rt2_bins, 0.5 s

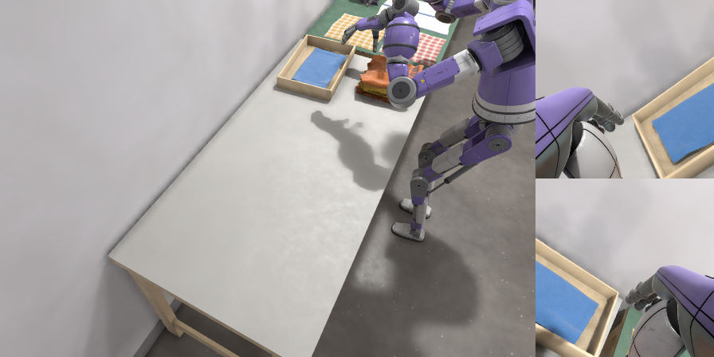R 492 -196 287, 12 0 -99, 99 1 12, 96, tips 15 -12 123, 21 106 124, 4 106 125, -12 107 122. L 487 113 286, 12 0 -99, -99 -1 -12, 96, tips 15 12 123, 21 -106 124, 4 -107 126, -12 -107 122. Base. Camera 220 1445 1091, 28 -56 -78, -90 -44 0

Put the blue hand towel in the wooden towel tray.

0 102 116 139 128 123 128 0 128 128 128 128 128 128 128 128 128 128 128 128 104 139 139 128 125 128 0 128 128 128 128 128 128 128 128 128 128 128 128 128 128 128
